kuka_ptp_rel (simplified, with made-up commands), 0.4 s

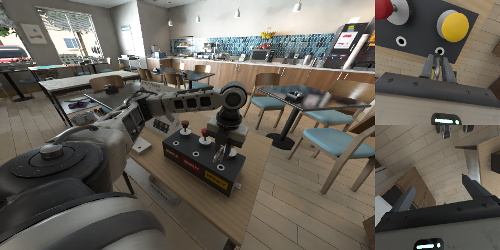R joints -6 137 42 99 -36 105 -142, 312 -257 444, 0 0 -100, 0 100 0, 110. L joints 78 54 -68 116 89 -104 -107, 392 216 162, 0 0 -100, 22 -98 0, 21. Torso joints 383. Base. Head 48 32. Camera 100 66 477, 57 63 -54, 74 -67 0

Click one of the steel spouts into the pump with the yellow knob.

L: PTP_REL {A1 -1.37, A2 -0.47, A3 -0.91, A4 -0.20, A5 -1.75, A6 1.22, A7 -1.33}
L: GRIP(0.2)
